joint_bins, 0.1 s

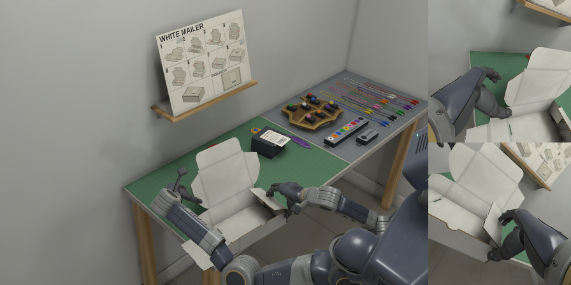R joints -1 31 -46 107 -20 -87 47, 513 6 837, 36 5 -93, 93 -3 36, 81, tips 15 0 124, 24 98 124, 7 93 126, -10 41 65, -21 39 59. L joints 33 69 -26 42 72 -78 12, 687 269 905, -4 -77 -64, -99 -6 14, 78, tips 15 -1 124, 24 -93 125, 7 -93 125, -10 -40 66, -21 -39 60. Torso joints 441. Base. Camera -263 921 1952, 64 -51 -58, -62 -78 1

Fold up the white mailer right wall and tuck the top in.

128 128 128 128 128 128 128 206 128 128 128 128 128 128 128 128 128 128 128 128 128 128 128 130 120 126 146 125 129 137 206 128 128 128 128 128 128 128 128 128 128 128 128 128 128 128 128 128 128 128
